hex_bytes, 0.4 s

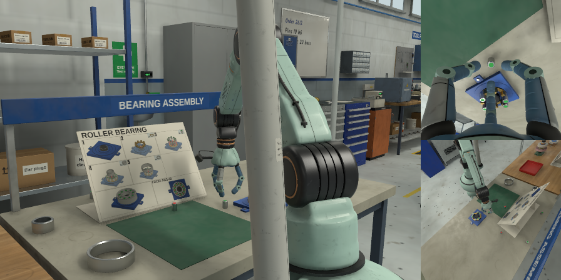R 52 384 1234, 0 100 -1, 37 1 93, 44, tips 0 -30 146, 26 15 147, -25 15 146. Base. Camera 1327, 0 17 99, 100 -1 0

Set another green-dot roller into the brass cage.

7EC80193F800800800C3480083480D7C27D97FF8387E6804800800800
